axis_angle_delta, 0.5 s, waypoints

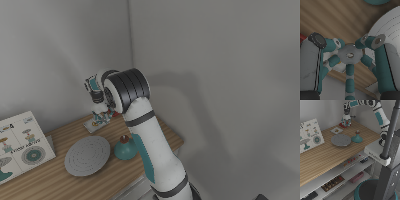R 659 8 153, -1 0 -100, 23 97 -1, 43, tips 0 -29 145, 27 -9 146, 18 24 146, -17 23 145, -27 -9 145. Base. Camera 12 136 799, 62 -46 -64, -59 -81 0

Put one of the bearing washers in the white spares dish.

position: 10.9 2.7 -2.7; rotation: 0.22 -0.97 -0.11 0.5; gripper: 2.8; thumb: 0.0 0.6 -0.3; index: -1.0 0.3 -0.4; middle: -0.7 -0.8 -0.5; ring: 0.6 -0.7 -0.4; little: 0.9 0.3 -0.4
